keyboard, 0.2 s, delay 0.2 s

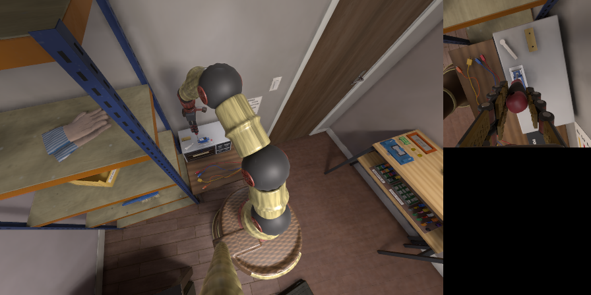R -173 794 588, 0 100 1, -9 -1 100, 29. Base. Camera 1003, 0 88 48, 100 0 0

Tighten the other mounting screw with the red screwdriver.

> d1 w1 q24 x9
